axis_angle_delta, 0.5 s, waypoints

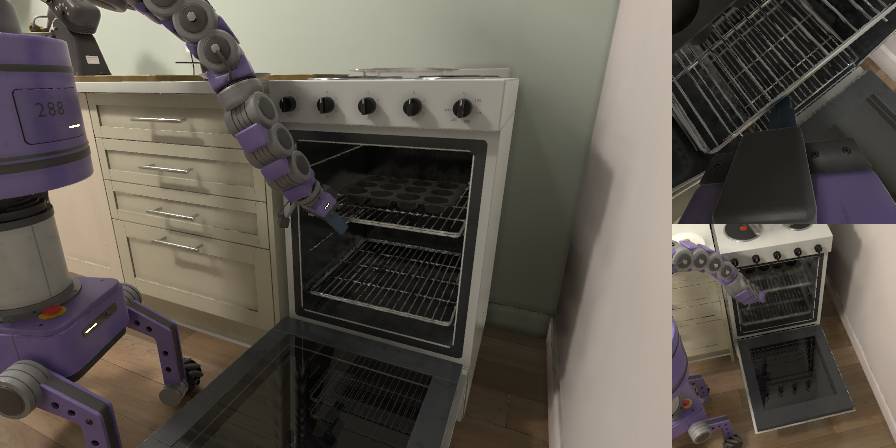R 665 238 269, 51 43 -75, 64 -76 0, 0. Base. Camera 749 -703 619, -10 94 -34, 100 10 -1

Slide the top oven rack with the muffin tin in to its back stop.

position: 0.3 0.9 0.0; rotation: 0.82 -0.25 0.52 0.1; gripper: 0.0
base: 0.0 0.0 0.0
